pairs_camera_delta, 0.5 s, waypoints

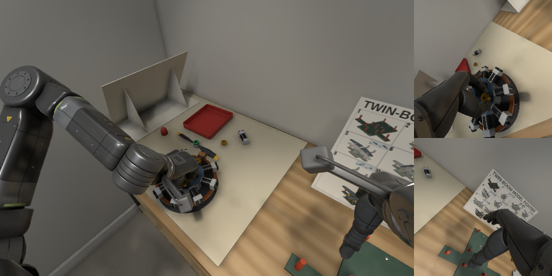R 246 135 304, 7 73 68, 67 -54 51, 96, tips 15 -12 123, 21 106 124, 4 106 125, -13 107 122, -28 104 102. L -65 125 539, -11 61 78, -65 55 -52, 17, tips 15 -30 124, 24 -62 125, 6 -62 125, -10 -43 56, -22 -42 51. Base. Camera 1398, -8 -73 -68

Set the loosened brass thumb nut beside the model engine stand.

R: position x=+0 y=+0 z=+0 | L: position x=+23 y=+11 z=-36 rotation rx=+0.7 ry=+6.3 rz=+6.0 grip=-15 thumb thumb_x=+1 thumb_y=-14 thumb_z=-4 index index_x=-1 index_y=+6 index_z=-2 middle middle_x=+0 middle_y=+6 middle_z=-3 ring ring_x=+0 ring_y=+0 ring_z=+0 little little_x=+0 little_y=+0 little_z=+0
